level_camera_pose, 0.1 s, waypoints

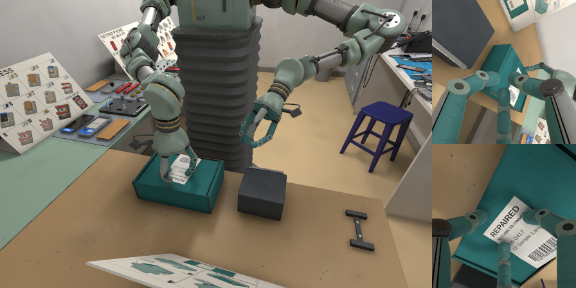R -137 466 474, -3 99 -10, 27 10 96, 53, tips 0 -33 147, 30 19 147, -30 18 147. L 76 394 526, -56 56 -61, -16 -80 -58, 14, tips 0 15 147, 13 -8 147, -13 -8 147. Base. Camera 555, -3 61 79, 100 4 0
R466616369497599490527510596053t500500500i500500500m500500500 L519598382444556439484420442014t500500500i500500500m500500500 B500500500

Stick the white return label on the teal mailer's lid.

R465618369497599490527511596053i500493500m498504501 L523597380444558441483422440015t500501499i501499500
